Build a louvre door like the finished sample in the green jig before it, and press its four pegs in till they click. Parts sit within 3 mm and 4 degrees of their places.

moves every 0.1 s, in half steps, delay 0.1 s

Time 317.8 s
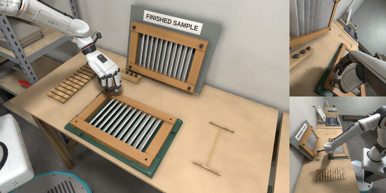C545 R457665428494599492586501450021t521546677i534588678m509588678r486557594l470555584e390538372

hold
hold
hold
R500512496
R500516496
R497518495t501498500
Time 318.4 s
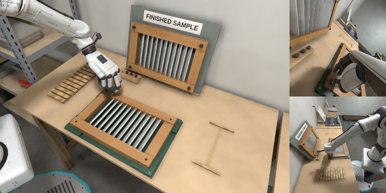C545 R457666428494599492586501450021t521546677i534588678m509588678r486557594l470555584e390538373

R497520495
hold
hold
R499512494t503497502
R496502493
R497486495
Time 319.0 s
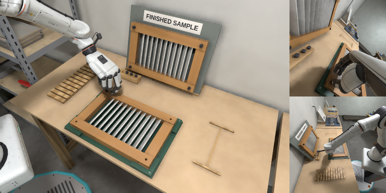C545 R457666428493599492586502449021t522546677i534588678m509588678r486557594l470555584e390538372

R498472496
R499466498t499500500
R498474496t498501499
R498486496
Rt499501499
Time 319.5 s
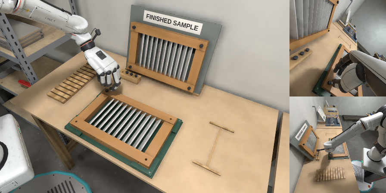C545 R456660428494599491586501449022t522545677i534588678m509588678r486557594l470555584e389536370

hold
hold
R505500509
R512500523t500505499i499497499m500498499r500500499l500500499
R520500544500498500500t500501500i500497500m500499500r499500500l500500501
R528500564t500502500i500498500l501500500
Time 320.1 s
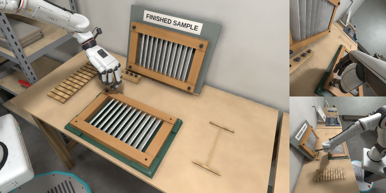C545 R459660433494599491587500450017t521548676i534585678m509587677r486557593l470555584e390539374

R535502581500498500500t501509498i499496499m500496499r500501497l500501498
R539504590502498499500t500499500i499500500m500501500r501500500l501500500
R541502594502496499500t500504499i500497499m500498499r500500499l500500499
R542502591t499496501i501502501m500500501r500500502l500500501
R536502580t500501500i501500500m500499500r499500500
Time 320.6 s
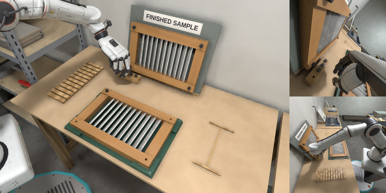C545 R469661457494599489587500452012t522551675i533583677m509585677r486557593l470556583e398558390

R532504567504496500500t501506498i499497499m500497499r500501497l501500497
R522502547t500498501i500501500m500499501r500500501l501500501
R515500526504498498500t500499500i500500501m500500501r500500501l500500501
R507498510t500502500i500499500m500499500r500500498l500500498
Rt500498501i500501500m500501500r500500501l500500501
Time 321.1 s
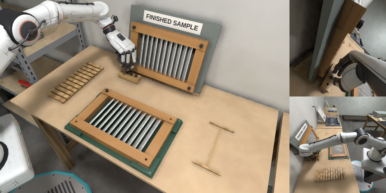C545 R474662469494599490588501453010t522552675i533583678m509584678r486557592l470556583e401571396

hold
Rr500500502
hold
Rt500499500
R499498498
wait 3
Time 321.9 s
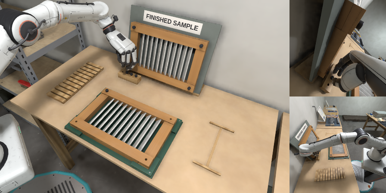C545 R475662469494599491588501453015t521548677i534584678m509585678r486557594l470556585e401571396

R500502496
R498508496
R499514498
R499516498
R501516497
R500514496
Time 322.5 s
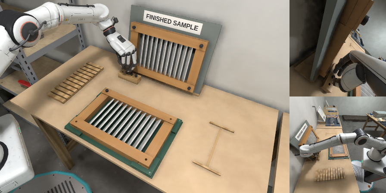C545 R474666469494599491588501453015t521548677i534584678m509585678r486557594l470556585e401572397

R498514496
R499512498
R499510498
R499504498
hold
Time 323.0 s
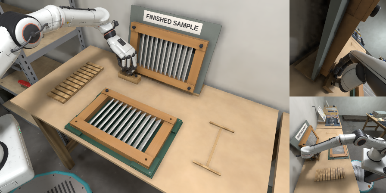C545 R474670469494599491588501453015t521548677i534584678m509585678r486557594l470556585e401574397

hold
R501498497
hold
hold
hold
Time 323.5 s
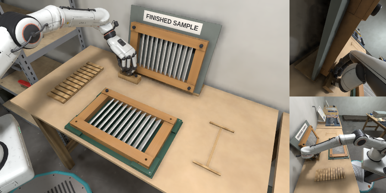C545 R474670469494599491588501453015t521548677i534584678m509585678r486557594l470556585e401574397

Rt500505500i500496500m500496500
hold
Rt500505500i500496500m500496500
Rt500499500i500495500m500495500
Rt500503499i500499500m500499500
Rt501510497i499497499m500497498r500500497l501500497
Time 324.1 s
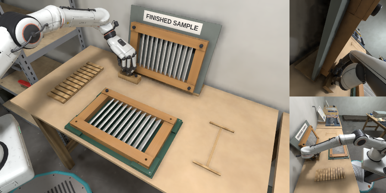C545 R475670469494599491588501453007t521551677i534579678m509580678r486557594l470556585e401574397

Rt502518494i498495497m500495496r500500496
Rt501518494i498493497m500493496r500500496l501501496
Ri498492497r500500496l501501496
R498492496t501515495r500500496
R498482496i499491497r500501496l500501497
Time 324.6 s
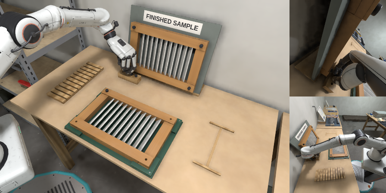C545 R474670469494599491588501453004t522555676i533581678m509580677r486557588l470557579e401573397

R501470497r500501496l500501497
R499460494
R495450489500502500500r500501496l500501497
R487450475500504500500
R476460456498508501500r499501497l500501497
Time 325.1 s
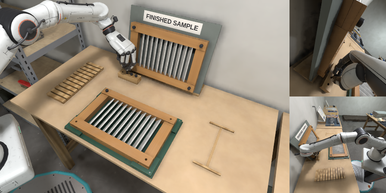C545 R474660468494599491588501452004t522555676i534579678m509580677r486558582l469558575e400566394

R464476438497512499500
R452488419497514499500r499502498
R446496406497516499500
R443498401497518499500
R444498403497520499500
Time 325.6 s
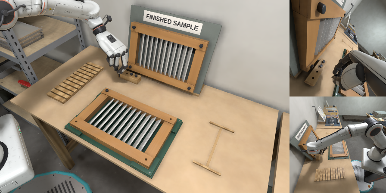C545 R462656448495600492581499442004t522555676i534579678m509580677r485560580l469559572e393547382

R444498403496520500500
R443500401496518500500
R445500405496518502500
R446500402496518502500
R446500402496518500500
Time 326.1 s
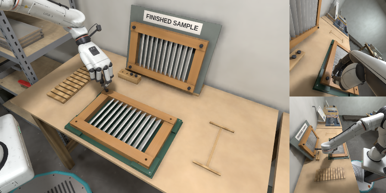C545 R448656423495600492571498429004t522555676i534579678m509580677r485560580l469559572e385534368

R443500401496520500500
R445498405496520502500
R445500405496518502500
R446500402496518500500
R451502413496516500500
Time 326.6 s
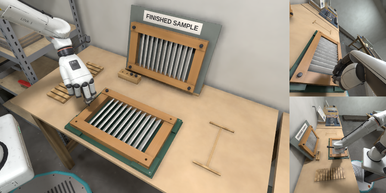C545 R433656397494600492558497418004t522555676i534579678m509580677r485560580l469559572e378525353

R459506429496514502500
R471508447496510502500
R485508470496506502500
R494506488496504502500
R498504496
